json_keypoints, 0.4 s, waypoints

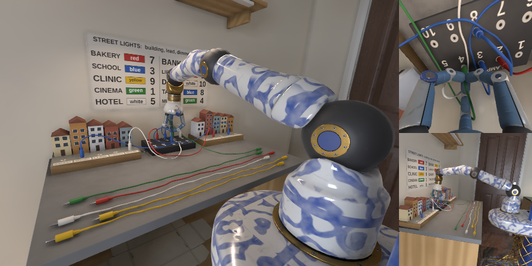R 732 -33 66, 13 -1 -99, 69 72 8, 1, tips 0 -9 133, 6 4 134, -8 5 133. Base. Camera -44 341 279, 80 -55 -25, -56 -83 4
{"arm": {"points": [716.2, -30.9, 184.6, 724.5, -40.3, 64.8, 738.9, -25.1, 66.4], "thumb": [0.0, -9.2, 133.4], "index": [6.0, 3.7, 133.6], "middle": [-8.0, 4.7, 133.3]}, "base": [0.0, 0.0, 0.000]}

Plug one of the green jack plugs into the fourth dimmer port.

{"arm": {"points": [717.3, -31.1, 175.3, 721.6, -44.6, 55.1, 743.9, -21.2, 57.6], "thumb": [0.0, 8.8, 118.4], "index": [-16.0, -9.3, 110.6], "middle": [14.0, -8.3, 111.3]}, "base": [0.0, -0.1, 0.000]}
